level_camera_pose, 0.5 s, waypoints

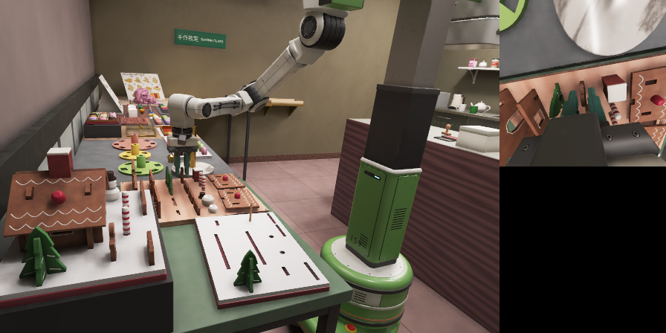R -209 361 1012, 0 100 0, 93 0 38, 21. Base. Camera 404, 2 31 95, 100 -7 0
R448590503500600500593500538021 B500500500

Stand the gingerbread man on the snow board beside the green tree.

R448590503500600500592500538010
